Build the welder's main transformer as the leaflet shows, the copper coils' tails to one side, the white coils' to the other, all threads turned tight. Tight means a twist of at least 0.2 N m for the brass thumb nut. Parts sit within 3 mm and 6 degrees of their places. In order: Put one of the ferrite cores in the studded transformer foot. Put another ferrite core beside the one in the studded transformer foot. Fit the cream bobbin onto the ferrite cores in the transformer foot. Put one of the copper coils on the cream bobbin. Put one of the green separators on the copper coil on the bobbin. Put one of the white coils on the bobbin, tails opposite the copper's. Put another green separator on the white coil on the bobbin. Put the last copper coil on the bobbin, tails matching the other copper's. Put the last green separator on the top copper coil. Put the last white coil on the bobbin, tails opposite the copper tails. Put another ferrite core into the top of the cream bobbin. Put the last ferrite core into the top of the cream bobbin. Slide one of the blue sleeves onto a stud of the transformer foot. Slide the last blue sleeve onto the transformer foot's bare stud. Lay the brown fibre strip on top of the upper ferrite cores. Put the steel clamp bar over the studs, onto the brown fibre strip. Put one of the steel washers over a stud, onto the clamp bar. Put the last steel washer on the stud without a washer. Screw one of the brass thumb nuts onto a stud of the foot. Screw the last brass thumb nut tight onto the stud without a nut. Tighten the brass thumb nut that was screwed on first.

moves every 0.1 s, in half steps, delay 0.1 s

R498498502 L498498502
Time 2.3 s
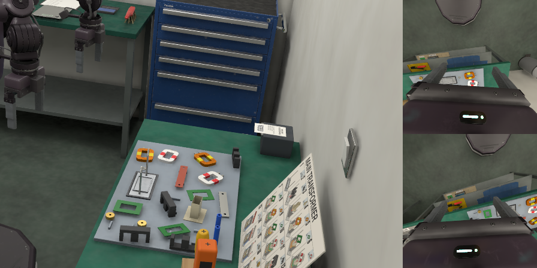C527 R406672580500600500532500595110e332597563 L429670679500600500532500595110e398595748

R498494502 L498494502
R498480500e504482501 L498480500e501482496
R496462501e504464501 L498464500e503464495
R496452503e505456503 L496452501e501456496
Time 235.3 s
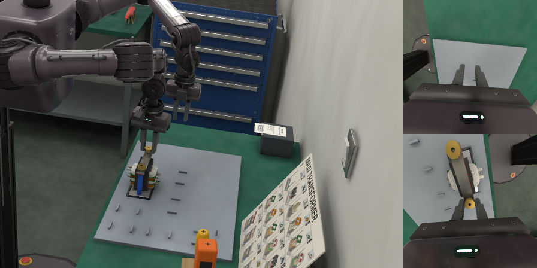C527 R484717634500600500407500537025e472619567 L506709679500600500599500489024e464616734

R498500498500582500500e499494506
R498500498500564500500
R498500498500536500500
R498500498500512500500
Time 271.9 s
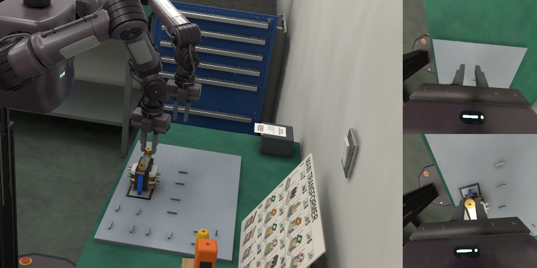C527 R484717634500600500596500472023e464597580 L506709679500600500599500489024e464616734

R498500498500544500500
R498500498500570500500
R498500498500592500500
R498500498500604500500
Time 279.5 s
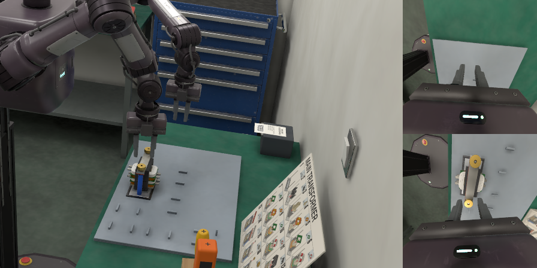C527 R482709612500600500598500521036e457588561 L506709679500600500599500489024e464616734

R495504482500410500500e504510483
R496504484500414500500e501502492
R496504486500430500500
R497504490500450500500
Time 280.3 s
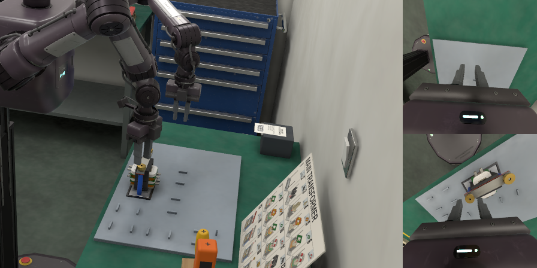C527 R481711607500600500551500586036e457588558 L506709679500600500599500489024e464616734

R498512498500462500500
R498514498500460500500
R498516498500466500500
R498520498500480500500
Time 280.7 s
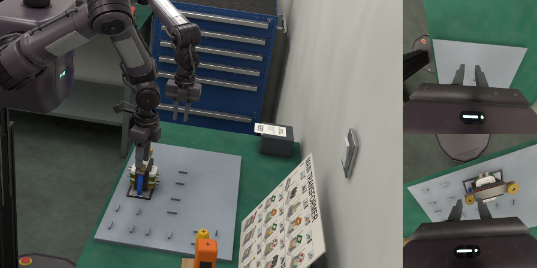C527 R481713607500600500528500596036e457588560 L506709679500600500599500489024e464616734

R498522498
R498514498
hold
hold
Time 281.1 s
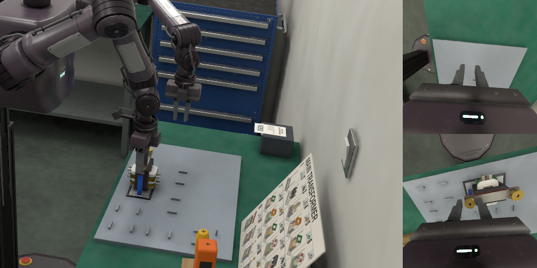C527 R481717607500600500522500598036e459591562 L506709679500600500599500489024e464616734

R498498498500500498464
R498498498
hold
hold
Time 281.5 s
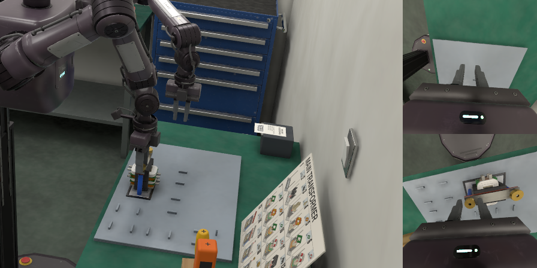C527 R481717607500600500522500598034e459590562 L506709679500600500599500489024e464616734

hold
hold
R498500498500504500500
R498500498502526500500
R498500498502552500500
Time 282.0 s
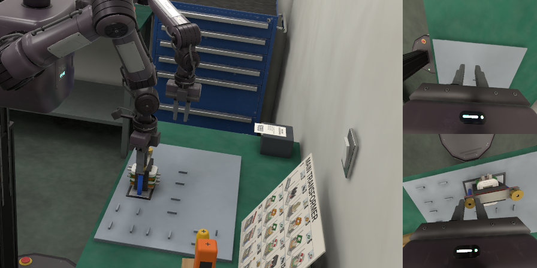C527 R481717607500600500523500597025e459590562 L506709679500600500599500489024e464616734

R498500498500574500500e512528472
R498500498500590500500e517540463
R498500498500598500500
R498500498500600500500
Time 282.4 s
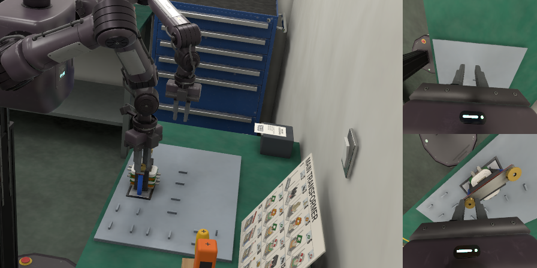C527 R481717607500600500570500572024e462596556 L506709679500600500599500489024e464616734

R498500498502600500500
R498500498502598500500
R498498498500600500500
R498498498500600500500e506526487
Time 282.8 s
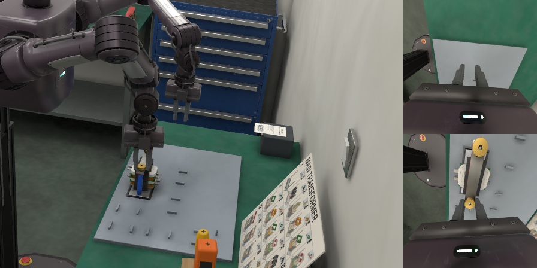C527 R481717607500600500600500504023e463602550 L506709679500600500599500489024e464616734

R498498498500600500500
R498500498500600500500
R498500498500600500500e504522489
R498500498500602500500
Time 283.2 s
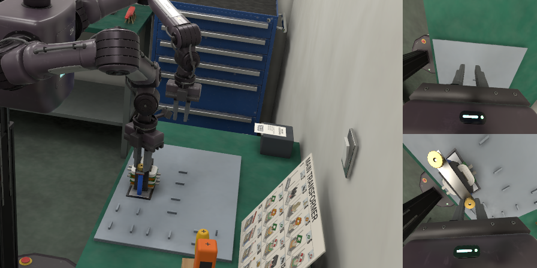C527 R481717607500600499575500434024e465608547 L506709679500600500599500489024e464616734

R498500498500602498500
R498500500500602498500
R498498498500600500500e503520492
R498498498502600500500e499506496
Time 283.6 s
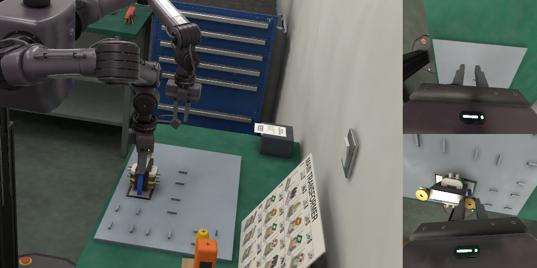C527 R481717607500600499508499400024e465613544 L506709679500600500599500489024e464616734

R498500498500600500500
R498500498500600500500
R498500498500600500500
R498500498500598500500e501516496
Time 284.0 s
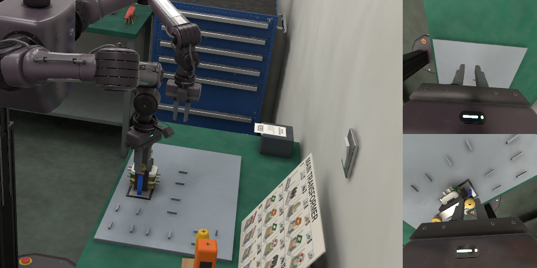C527 R481717607500600500430500428025e465618542 L506709679500600500599500489024e464616734

R498500498500582500500
R498498500500564500500
R498498500500556500500e502504502
R498500500500554500500
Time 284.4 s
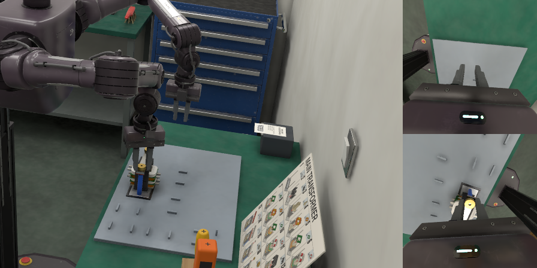C527 R481717607499600500404499474025e465620541 L506709679500600500599500489024e464616734

R498500498500554500500
R498500498500554500500e501498504
R498500498500556500500e499482506
R498498498500556500500
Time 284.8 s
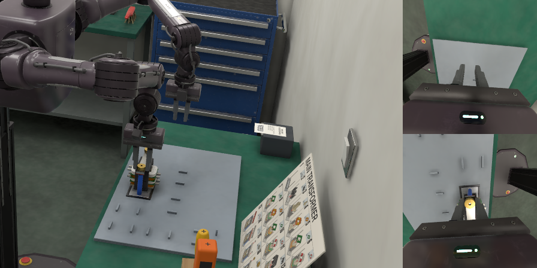C527 R481717608499600500401499514025e466620541 L506709679500600500599500489024e464616734

R498498498500556500500
R498498498500552500500
R498500498500532500500
hold
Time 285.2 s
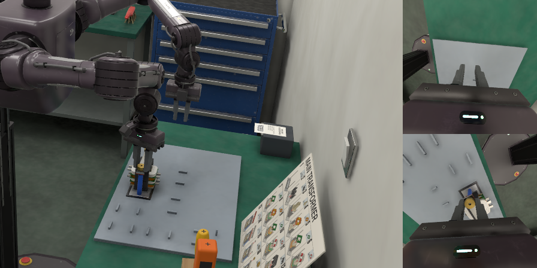C527 R481717608499600500415500553025e465621541 L506709679500600500599500489024e464616734

hold
R498500498500502500500
R498500498500518500500e501492504
R498500498500536500500e501482508
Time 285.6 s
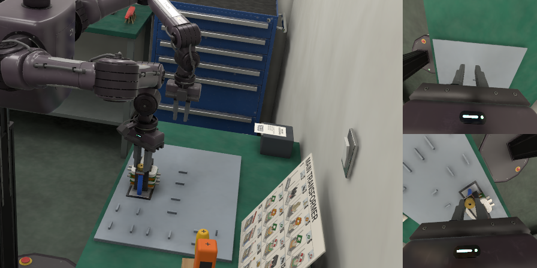C527 R481717608499600500418500558024e466621541 L506709679500600500599500489024e464616734

R498498498500544498500
R498498500500544498500e500500500
R498498498500528500500
hold
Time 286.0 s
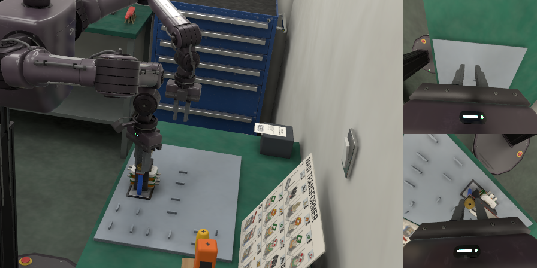C527 R481717608500600500439500579025e466619542 L506709679500600500599500489024e464616734

hold
R498498498502502500500
hold
hold
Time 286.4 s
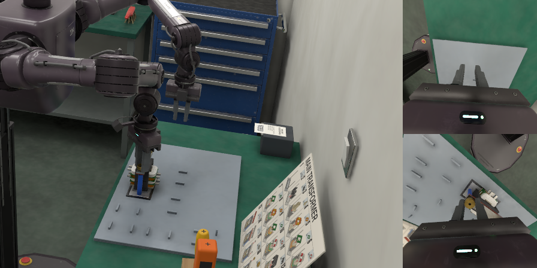C527 R481717608500600500442500581025e465619542 L506709679500600500599500489024e464616734

R498498498500504500500
R498498498500514500500
R498498498500526500500
R498498498500532500500
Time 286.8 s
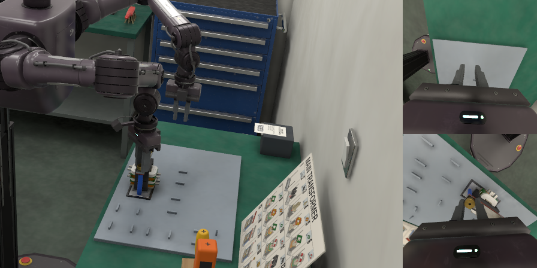C527 R481717608500600500445500584025e465619541 L506709679500600500599500489024e464616734

R498500498500532500500
R498500498500520500500
hold
hold
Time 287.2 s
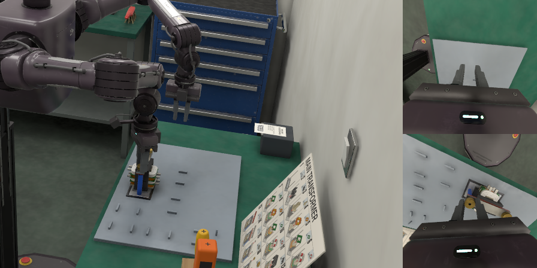C527 R481717607500600500463500593025e466621541 L506709679500600500599500489024e464616734

R498500498500500500511
hold
hold
hold
R498494498
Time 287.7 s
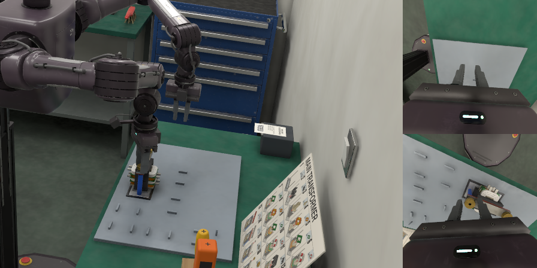C527 R481717607500600500464500593036e466621541 L506709679500600500599500489024e464616734

R498474498
R497452494502498500500e487456494
R495446479502490500500e477442483
R492452457500480500500e469454466
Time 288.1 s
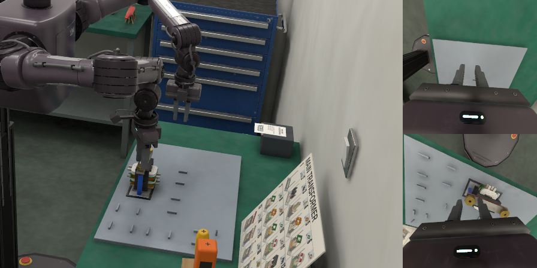C527 R481712607500600500463500593036e464616540 L506709679500600500599500489024e464616734

R489464427500468500500e455472442
R488474405500458500500e441484426
R487480395500454500500e432490423
R487480399500454500500
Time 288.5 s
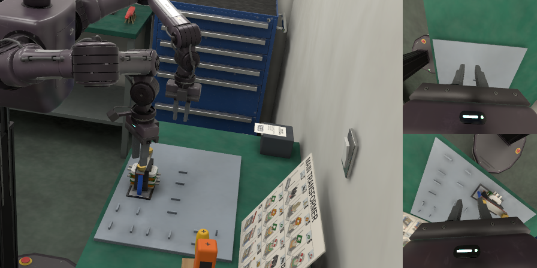C527 R479704592500600500442499582036e454609528 L506709679500600500599500489024e464616734

R488484419500462500500
R492490445498474500500
R496494472498486500500
hold
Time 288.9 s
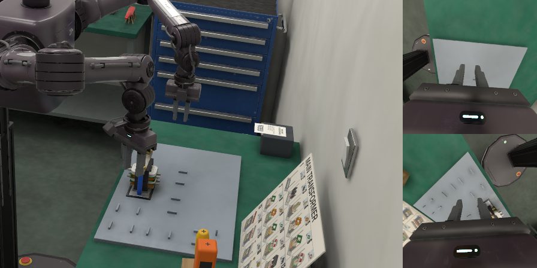C527 R477701574500600501422499562036e440609515 L506709678500600500599500489024e464616734

hold
hold
hold
hold
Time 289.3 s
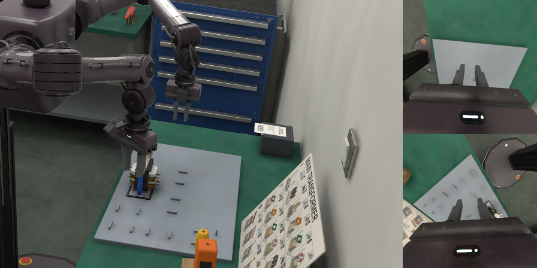C527 R477700573499600500421499561036e439609514 L506709678500600500599500489024e464616734

hold
hold
hold
hold
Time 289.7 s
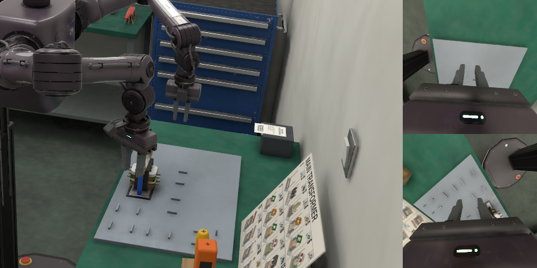C527 R477700573499600500421499561036e439609514 L506709678500600500599500489024e464616734

hold
hold
hold
hold
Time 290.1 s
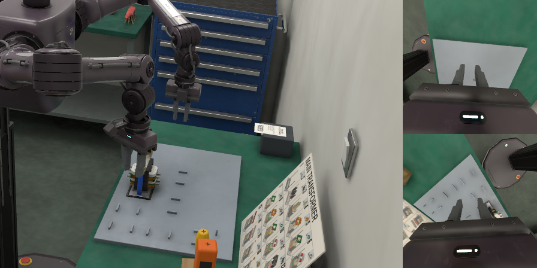C527 R477700573499600500421499561036e439609514 L506709678500600500599500489024e464616734

done
